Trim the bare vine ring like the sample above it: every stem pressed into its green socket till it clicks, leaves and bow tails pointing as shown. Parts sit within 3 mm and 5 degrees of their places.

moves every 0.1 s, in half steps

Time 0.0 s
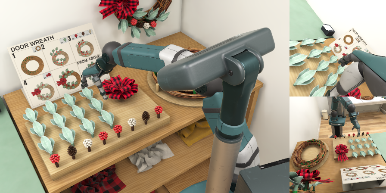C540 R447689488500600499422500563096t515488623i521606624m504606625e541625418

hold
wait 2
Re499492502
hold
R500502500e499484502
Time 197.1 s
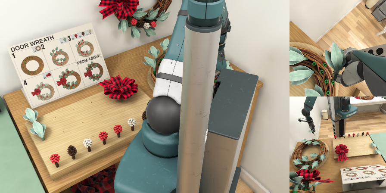C540 R569699534469580551541560431000t518550619i517570608m506543574e539585461

R542558528501516498500
R521558512501508498500
R506546502
R500526500
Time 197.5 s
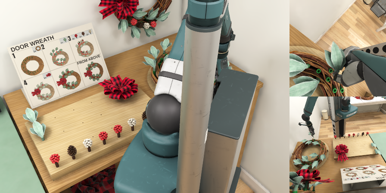C540 R574711537472580553537560429000t518550619i517571608m506543574e544594467

hold
hold
hold
R499510502
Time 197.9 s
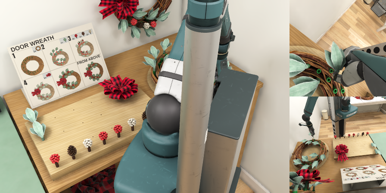C540 R574711537472580553537560429000t518550619i517571608m506543574e544594468

R500520503
R500522503
R499518502
R496518502
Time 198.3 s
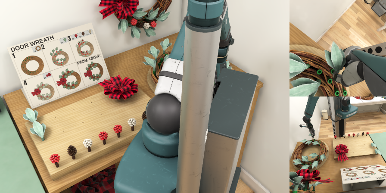C540 R573716538472580553537560429000t518550619i517571608m506543574e545597469

R495518504
R494518505
R493518507
R493518507
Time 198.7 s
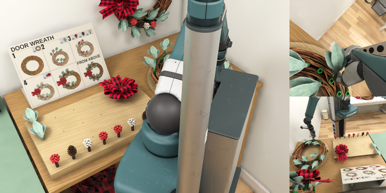C540 R572720539472580553537560429000t518550619i517571608m506543574e545600471

R494518508
R496510505
hold
Rt501506497
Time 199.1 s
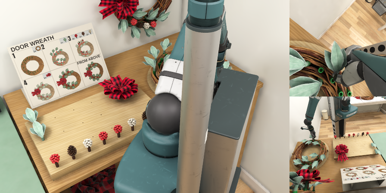C540 R572722539472580553537560429000t518549620i517571607m506543574e545601472

R499500502500498500500t502509495
hold
hold
Rt503496502i500499500
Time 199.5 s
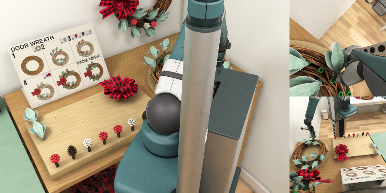C540 R572722539471580553538560430000t518549620i517571607m506543574e545601472

Rt502488505
Rt502481506
Rt504483505i500499500
Rt503496501i500499500
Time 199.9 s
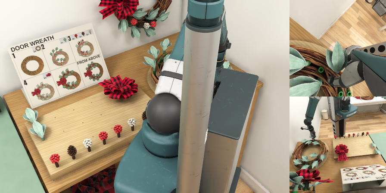C540 R571722539471580553538560430010t522531626i517571607m506543574e545601472

Rt502504499i500499500
Rt500507498i500499500
Ri500499500
Ri500499500
Ri500499500
Rt500501500i500499500
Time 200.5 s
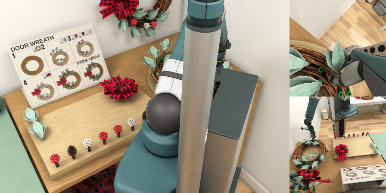C540 R571722539471580553538560430004t523538624i517571607m506543574e545601472

Ri500499500
R500500500i500499500
R500500497i500499500
R500500493i500499500
R497498493i500501500
